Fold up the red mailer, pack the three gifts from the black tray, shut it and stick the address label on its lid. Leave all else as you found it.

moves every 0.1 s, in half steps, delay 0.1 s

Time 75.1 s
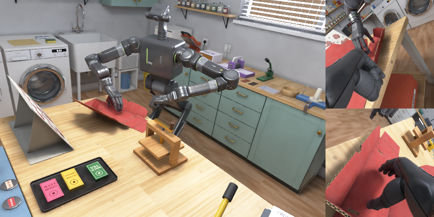C528 R444683586495599491582499443082t515499625i521595626m504596625r488597622l473595607e393640672 L505681582468595509591533475000t521456580i518452625m506456574r490460566l478461559e615620581

Rl500501500
R500498502 L500498502
Rl500502499
hold
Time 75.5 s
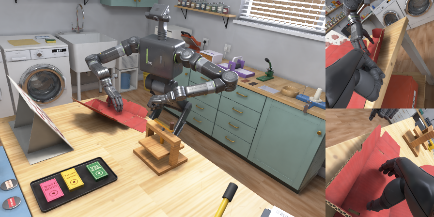C528 R444684586495599491582499443083t515497625i521595626m504596625r488597622l472596607e393640672 L503681583469595509591533475000t521456580i518452624m506456574r490460566l478461559e613622579

hold
R500496502
hold
Rl499503499
hold
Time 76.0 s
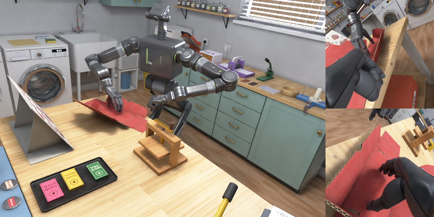C528 R444684586495599491582499443083t515497625i521595626m504596625r488597622l473594607e393640672 L503681583469595509591533475000t521456580i518452624m506456574r490460566l478461559e613622579

hold
R500514502 L494500501
R500530502 L487500501e490500490
R500538502 L483500502
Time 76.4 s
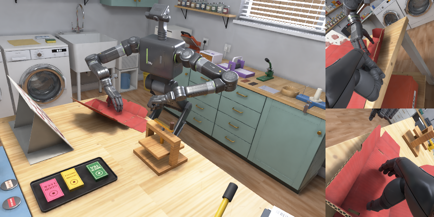C528 R444684586495599490582498443083t515497625i521595626m504596625r488597622l472597606e393641672 L503682583469595509591533475000t521456580i518452624m506456574r490460566l478461559e613623579

R498532502 L484500500
R495530505
R495530505t500505501m500499500 L494500501
Rt500509501i500497500m500498500
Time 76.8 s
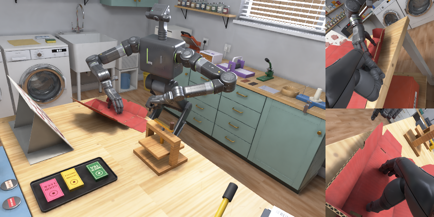C528 R445687586495599490582498443086t515495624i521595626m504596625r488597622l472597606e394642672 L500682583468595508591533475000t521456580i518452624m506456574r490460566l478461559e610623577

Rt500513502i500495501m500497500
hold
Rt501511501i500496501m500499500
Rt501509501 L497500497
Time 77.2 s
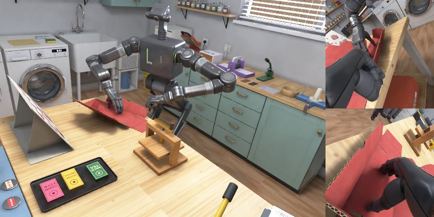C528 R445687586495599490582499443084t515496624i520596626m504593625r488597622l472597606e394642672 L500682583468595508591533475000t521456580i518452624m506456574r490460566l478461559e610623577

L495500495
Rt501508501i501497500m500501500
Rt500507501i501498500
Rt500506501 L497498497
Rt500505501m500501500
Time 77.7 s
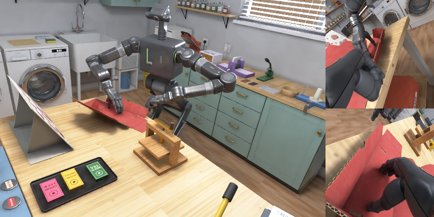C528 R445687586495599490582499442085t515495624i521596625m504594625r488597622l472597606e394642672 L500682583468595508591533475000t521456580i518452624m506456574r490460566l478461559e610624577

Ri500499501
Rt500504501m500501500 L487500487
L466498462
Rt500506501i501499500 L451494444
Rt501509501i501497500m500499500 L450488440
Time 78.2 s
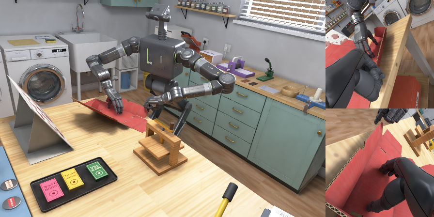C528 R445687586495599490582498443085t514495624i520595626m504595625r488597622l472597606e394642672 L496682578468594508591533475000t521456580i518453624m506456574r490460566l478461559e608625575

Rt501512501i501496500 L456486447
Rt500511501 L459490454
Rt500509501i500497500 L455494461i499499500
Rt500507501i500498501 L451496471
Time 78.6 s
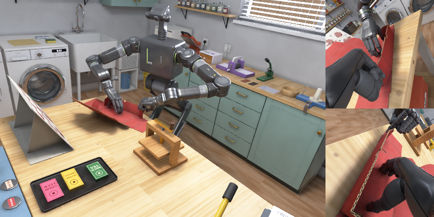C528 R445687586495599490582499442085t515495624i521596625m504594625r488597622l472597606e394642672 L488680569468594509591533475000t521456580i518453624m506456574r490460566l478461559e600629571

Rt500506501m500501500 L451494483i499498501
L449494497e460502479
Rt500505501i500499500 L452492512i499497501
L456490523i499497501
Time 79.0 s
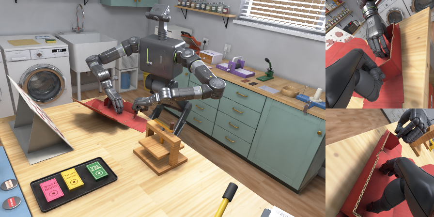C528 R445687586495599490582498443085t515495624i520595626m504595625r488597622l472597606e394642672 L479679566469595509591533475000t521456580i517454624m506456574r490460566l478461559e592631567

Rt500504501 L464490535i499497501
L474492545
L483494549
L491500549
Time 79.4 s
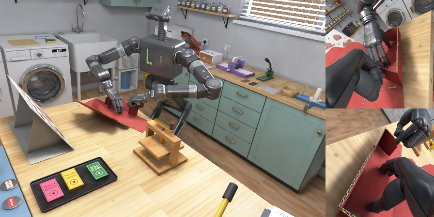C528 R445687586495599490582498443085t515495624i520595625m504595625r488597622l472597606e394643672 L473677573469595508591533475000t521456580i517452625m506456574r490460566l478461559e586631564

Ri501500500 L496506546
L500510539
L502510529
L502508517
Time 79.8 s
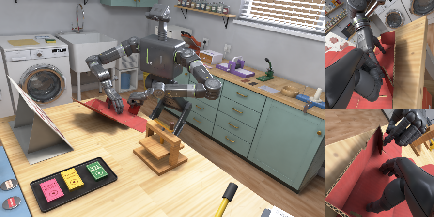C528 R445687586495599490582498443085t515495624i521595625m504595625r488597622l472597606e394643672 L473678582468595508591533475000t521456580i517451625m506456574r490460566l478461559e586631564

L500504508
hold
L497488497500496500500i500501500
L492462488500488500500
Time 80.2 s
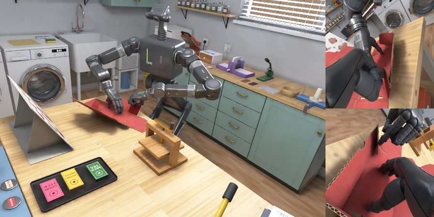C528 R445687586495599490582499442085t515495624i521595625m504595625r488597622l472597606e394642672 L473679583468595508591533475000t521456580i517451625m506456574r490460566l478461559e586632564

L494440470504478501500
L504436446514466501500
L515448423522460501500e535470508
L524470411531458501500
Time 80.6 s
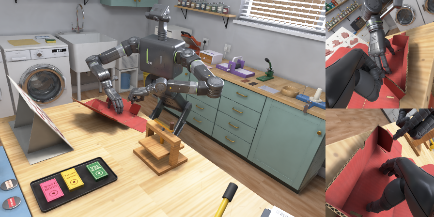C528 R445687586495599490582499442085t515495624i521596625m504595625r488597622l472597606e394642672 L474668576466594508594534493000t521456580i517452625m506456574r490460566l478461559e588629564

L525488405536460504500
L524502401538460506500
L519510398537462508500
L509518395539462511500
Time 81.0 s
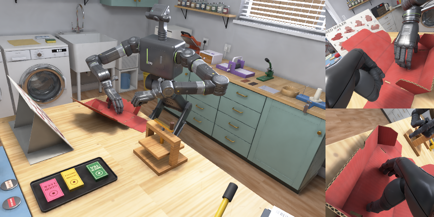C528 R445687586495599490582499442085t515495624i521596625m504595625r488597622l472597606e394642672 L479666559460589520590535526000t521456580i517452625m506456574r490460566l478461559e595626567

L497528395536464514500
L483538394533466518500
L468546397527468516500
L451550409518474510500e435546488
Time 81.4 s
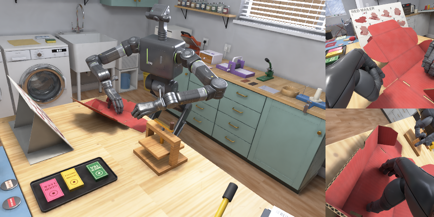C528 R445687586495599490582499442085t515495624i521595625m504595625r488597622l472597606e394642672 L478671538445578529577534555000t521456580i517452625m506456574r490460566l478461559e594631568

L443550426507480504500e428536484
L443544442502486500500e431528487
L457534462498490500500
L476516480
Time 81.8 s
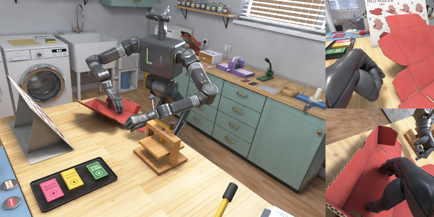C528 R445687586495599490582499442085t515495624i521595625m504595625r488597622l472597606e394642672 L468680524439574527568532566000t521456580i517452625m506456574r490460566l478461559e581640565

L491504494
hold
hold
hold
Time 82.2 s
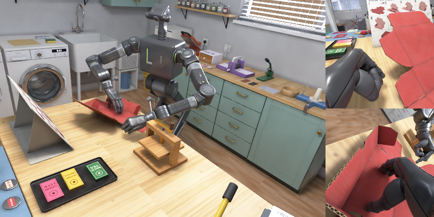C528 R445687586495599490582499443085t515495624i521595625m504595625r488597622l472597606e394642672 L466681523438575525567533567000t521456580i517452625m506456574r490460566l478461559e578641565

hold
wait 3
L485514523503500503500
L475526548505502505500
L490522565
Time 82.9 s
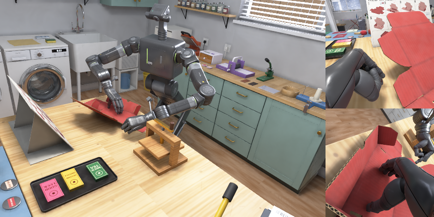C528 R445687586495599490582498443085t515495624i521595625m504595625r488597622l472597606e394642672 L465682525438574526567533567000t521456580i517452625m506456574r490460566l478461559e578641565

L517502561
L533484554
L532478548i500501500
L524482540500500498500
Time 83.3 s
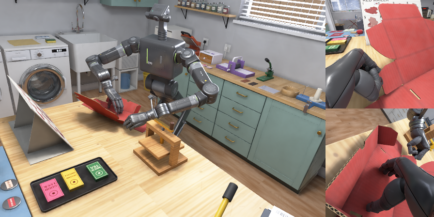C528 R445687586495599490582499443085t515495624i521595625m504595625r488597622l472597606e394642672 L468683537437573527567533567000t521456580i517451625m506456574r490460566l478461559e584639566

L516486538
L510488537499502496500i500502499e520486504
L505490540495500493500e527542526
L503490544492494490500
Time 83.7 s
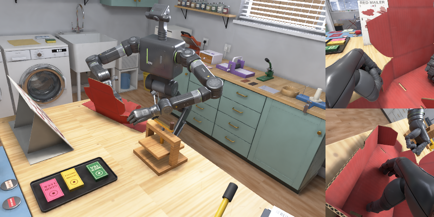C528 R445687586495599490582499443085t515495624i521596625m504595625r488597622l472597606e394642672 L471680544438574527568533566000t521456580i517453624m506456574r490460566l478461559e589630565

L494488546485492486500i500499500
L480486545479490485500i500500501
L466488542471488481500
L456488533467486480500i500499500
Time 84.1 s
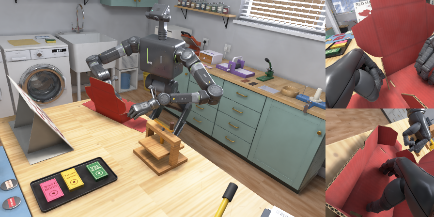C528 R445687586495599490582499442085t515495624i521595625m504595625r488597622l472597606e394642672 L470678553444582515567534566000t521456580i517453624m506456574r490460566l478461559e591643571

L448490523467486484500i500501500
L442494512466486486500i500499501
L442502502469488491500i500501500
L444508496474490496500i500498501
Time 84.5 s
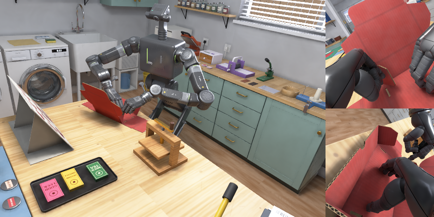C528 R445687586495599490582499442085t515495624i521596625m504595625r488597622l472597606e394642672 L461676556453588491564541565000t521456580i517453624m506456574r490460566l478461559e580653572

L451514491480492500500
L461516491482494500500
L473514492486496499500i499498501e470514504
L485510495492498498500
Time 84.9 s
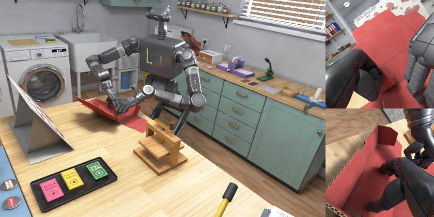C528 R445687586495599490582499442085t515495624i521596625m504595625r488597622l472597606e394642672 L453679554454586477561549562000t521456580i518453624m506456574r490460566l478461559e569660574

hold
L497502497
L503484503i500499500
L509458514i499500500
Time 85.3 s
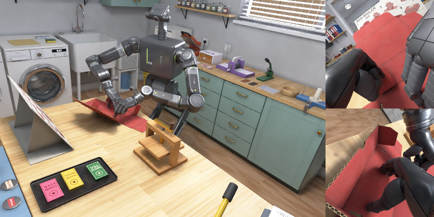C528 R445687586495599490582499442085t515495624i521596625m504595625r488597622l472597606e394642672 L452679553455586475561550561000t521456580i517452624m506456574r490460566l478461559e567661574

L524432522i500501500
L536418522i499500500
L533434516i500499500
L517464506i500499500
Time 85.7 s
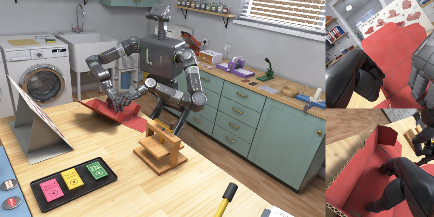C528 R445687586495599490582499442085t515495624i521596625m504595625r488597622l472597606e394642672 L457666557455585475561551561000t521456580i517453624m506456574r490460566l478461559e569657572

L504494501
Li500498501
Li500498501
hold
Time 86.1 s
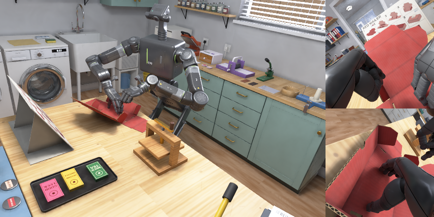C528 R445687586495599490582499442085t515495624i521596625m504595625r488597622l472597606e394642672 L459664558455586475561550561000t521456580i518453624m506456574r490460566l478461559e571655571

hold
L519498490499520494500e540458484
L541494482497542487500
L557492474495556485500
